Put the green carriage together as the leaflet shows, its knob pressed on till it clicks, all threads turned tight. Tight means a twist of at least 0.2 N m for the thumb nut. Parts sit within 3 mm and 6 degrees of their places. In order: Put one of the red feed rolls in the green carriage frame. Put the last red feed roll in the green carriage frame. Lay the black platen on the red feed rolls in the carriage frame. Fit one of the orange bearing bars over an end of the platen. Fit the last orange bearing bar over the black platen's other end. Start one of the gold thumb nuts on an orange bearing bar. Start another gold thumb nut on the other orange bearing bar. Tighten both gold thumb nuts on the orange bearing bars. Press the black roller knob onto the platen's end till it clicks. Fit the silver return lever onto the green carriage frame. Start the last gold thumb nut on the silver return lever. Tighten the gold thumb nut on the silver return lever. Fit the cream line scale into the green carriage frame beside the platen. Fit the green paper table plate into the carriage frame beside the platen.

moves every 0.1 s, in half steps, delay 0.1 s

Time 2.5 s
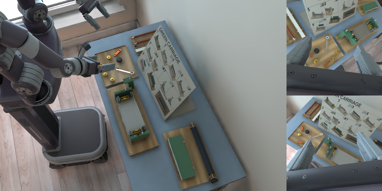C561 R453758433555563555580477445094e379667405 L444782510562568461463482409094e391678519

hold
B500496503
B501485510
R499500496 L499498496 B503470520
B504458529
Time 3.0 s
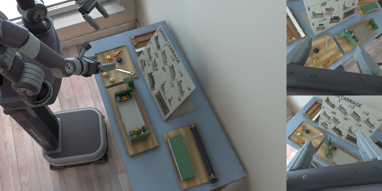C561 R454758433554563555582476447094e380667402 L443782509563568462464481408094e391678517

B505449536
B506443539
B506442539
R501498504 B505447537
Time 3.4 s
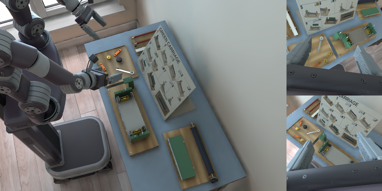C561 R461758418548563561587477456094e391667384 L442782493567568469475482405094e389677498

B504455532
B503465524
B502478515
hold
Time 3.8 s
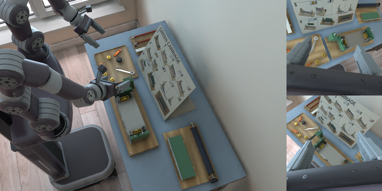C561 R468758409542563566590477464094e401667367 L443782482569568475483482403094e388678481

hold
hold
hold
hold
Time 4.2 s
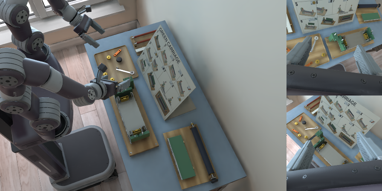C561 R467758411542563565591477465094e402667366 L442782484569568475484481403094e389678480

hold
hold
hold
hold
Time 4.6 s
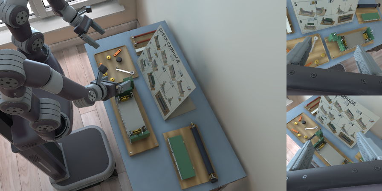C561 R468758409542563566591477465094e402667366 L442782483569568475484482403094e389678480

R498500500 L498500500
R500508498e500510500 L500508498e500510500
R500522498e500522500 L500520498e500522500
R500534500e500534500 L500534500e500534500
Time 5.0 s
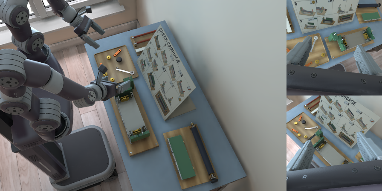C561 R468760410542563565591477465094e403668366 L442783483569568475484481403094e389678480

R500544500e504542501 L500544500e503544504
R500554500e511546502 L500554500e505550507
R500552500e508546501 L500550500e503550504
R500542498e498544500 L500542500e500544498
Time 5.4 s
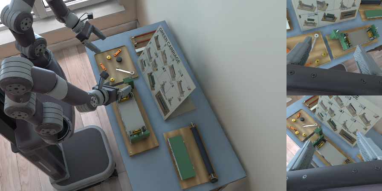C561 R468771410542563565591477465094e404677366 L442794483569568475484481403094e389688481

R498540498e498544500 L500542498e500542500
R498540498e498542500 L498540498e500542500
R500540500e498542500 L498538498e498540498
R500540500e498542500 L500540500e500540498
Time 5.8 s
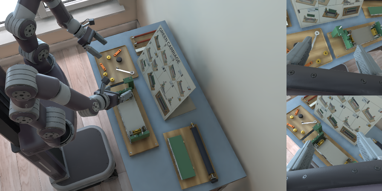C561 R468780410542563566591477465094e404686366 L442804483569568475484482403094e390698481

R500542498e500542500 L500542500e500544500
R500542498e500542500 L500540498e500542498
R500540500e498542500 L500540498e500540498
R500532500e492540499 L500534500e497538494
